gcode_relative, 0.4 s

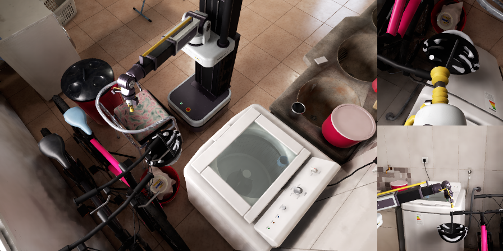R 763 218 1126, 24 17 -96, -76 -58 -29, 40. Camera 971 924 2248, -29 -34 -90, -72 69 -3

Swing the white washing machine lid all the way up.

G91 G1 X-62.3 Y68.1 Z-4.9 A3.9 B-0.3 C-1.1 S40.0
